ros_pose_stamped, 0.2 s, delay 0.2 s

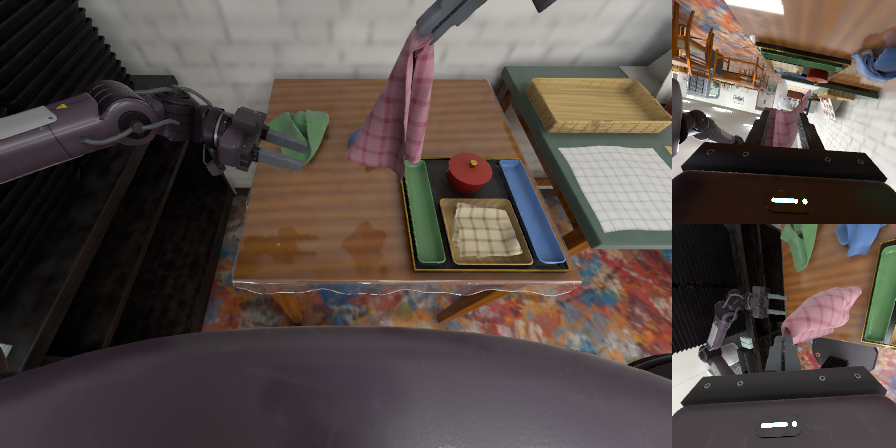R 442 -101 1110, 9 62 -78, 2 -79 -62, 2. L 470 69 892, -14 -94 -30, 99 -10 -13, 40. Base. Head 0 60. Camera 121 0 1248, 50 0 -87, 0 -100 0
right_pose: {position: {x: 0.4421, y: -0.1012, z: 1.1098}, orientation: {x: -0.944, y: 0.003, z: -0.045, w: 0.328}}
right_gripper: {position: 0.0021}
left_pose: {position: {x: 0.4697, y: 0.0692, z: 0.8919}, orientation: {x: 0.572, y: 0.568, z: -0.473, w: 0.356}}
left_gripper: {position: 0.0400}
base: {forward: 0.0000, left: 0.0000, turn_left: 0.000}
head: {pan: 0.000, tilt: 1.046}

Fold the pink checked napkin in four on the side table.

right_pose: {position: {x: 0.4421, y: -0.1011, z: 1.1098}, orientation: {x: -0.944, y: 0.003, z: -0.045, w: 0.328}}
right_gripper: {position: 0.0035}
left_pose: {position: {x: 0.4698, y: 0.0691, z: 0.8919}, orientation: {x: 0.572, y: 0.568, z: -0.473, w: 0.356}}
base: {forward: 0.0000, left: -0.0001, turn_left: 0.000}
